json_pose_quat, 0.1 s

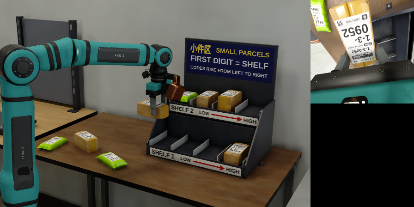R 609 -163 206, 1 1 -100, 100 6 1, 57. Camera -677 -1233 734, 73 62 -29, 65 -76 0
{"arm": {"position": [0.609, -0.163, 0.206], "rotation": [0.000, -0.684, -0.730, -0.006], "gripper": 0.057}}

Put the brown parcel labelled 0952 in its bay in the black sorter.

{"arm": {"position": [0.608, -0.213, 0.186], "rotation": [0.002, -0.867, -0.498, -0.002], "gripper": 0.047}}
